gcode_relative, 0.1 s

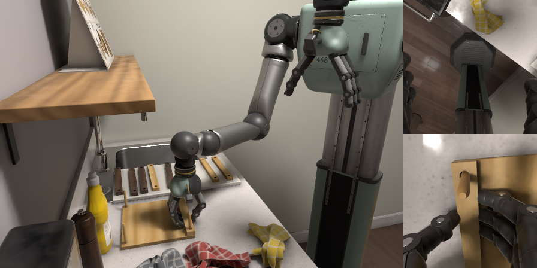R 575 -216 939, 1 0 -100, 86 -52 0, 18, tips 0 -19 145, 23 16 146, 0 16 146, -23 16 146. L 405 64 1327, 0 0 -100, 0 -100 0, 126, tips 0 76 145, 23 -74 147, 0 -74 147, -23 -74 147. Base. Camera 1057 343 1465, -66 -67 -33, -71 70 -1

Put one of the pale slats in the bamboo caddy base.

T1 G91 G1 X0.0 Y0.0 Z0.0 A0.0 B0.0 C0.0 S2.8
